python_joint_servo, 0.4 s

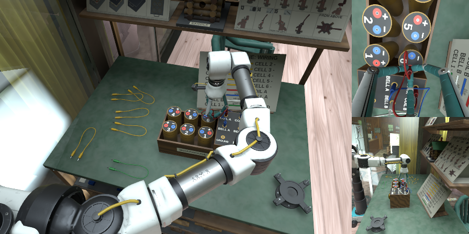R joints 87 56 -86 69 -94 91 -143, 602 -402 171, -1 -3 -100, 91 -41 1, 5, tips 0 -11 198, 7 4 198, -7 4 199. Torso joints 449. Base. Camera -65 -389 992, 60 14 -78, 19 -98 -3
arm.servo_j([1.516, 0.977, -1.506, 1.205, -1.638, 1.583, -2.497])
arm.gripper.move(0.005)
arm.move_thumb(0.000, -0.011, 0.198)
arm.move_index(0.007, 0.004, 0.198)
arm.move_middle(-0.007, 0.004, 0.199)
torso.move(0.449)
base.move(0.000, 0.000, 0.000)

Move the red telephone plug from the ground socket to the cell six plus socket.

arm.servo_j([1.498, 0.972, -1.511, 1.192, -1.642, 1.565, -2.504])
arm.gripper.move(0.046)
arm.move_thumb(0.000, 0.020, 0.185)
arm.move_index(-0.028, -0.017, 0.178)
arm.move_middle(0.030, -0.017, 0.177)
